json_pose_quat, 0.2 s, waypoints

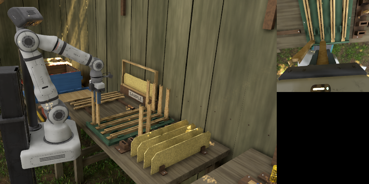R 296 48 208, 1 0 -100, 28 -96 0, 26. Base. Camera 65 -1247 748, 33 88 -34, 94 -34 3
{"arm": {"position": [0.296, 0.048, 0.208], "rotation": [0.001, 0.990, 0.140, 0.003], "gripper": 0.026}, "base": [0.000, 0.000, 0.000]}

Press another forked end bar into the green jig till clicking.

{"arm": {"position": [0.296, 0.048, 0.207], "gripper": 0.000}}
